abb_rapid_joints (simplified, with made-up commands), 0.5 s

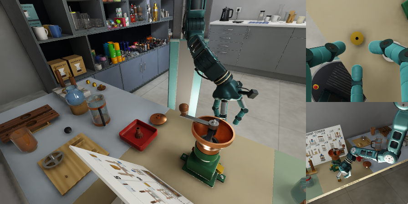R joints -7 -1 83 50 -66 73, 440 136 74, 34 14 -93, 5 -99 -12, 40, tips 0 -28 152, 25 14 152, -24 14 152. Torso joints 836. Base. Camera 873 -66 447, -81 -15 -56, -16 99 -3
MoveAbsJ [-6.9,-0.6,83.0,50.5,-66.5,73.0], v10, fine, tool0;
g_MoveTo 40.0;
Set_thumb [0.0,-28.1,151.9];
Set_index [24.6,14.2,152.1];
Set_middle [-24.5,14.1,152.1];
Set_torso [836.1];
Set_base [0.0,0.0,0.0];

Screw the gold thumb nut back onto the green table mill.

MoveAbsJ [-10.6,17.1,57.6,43.0,-70.6,83.3], v300, fine, tool0;
g_MoveTo 39.5;
Set_thumb [0.0,-28.2,151.9];
Set_index [25.0,13.7,152.1];
Set_middle [-24.5,13.8,152.0];
